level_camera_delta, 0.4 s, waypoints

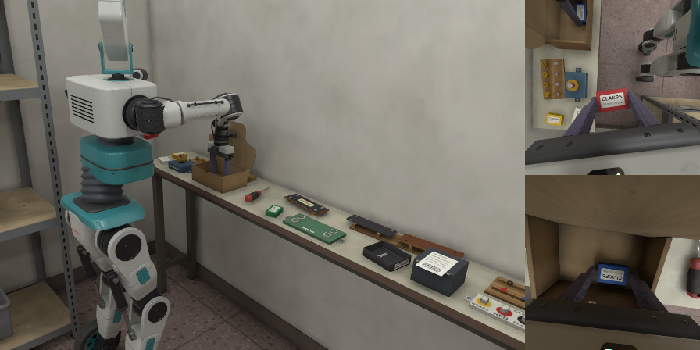R -166 687 1802, -3 100 -2, 70 1 -71, 83. L -500 512 1916, 15 98 -10, -55 -1 -83, 69. Base. Camera 1518, 1 34 94, 100 -4 0

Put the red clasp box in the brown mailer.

R510420490503514508500 L560510490497471498496 B500500500
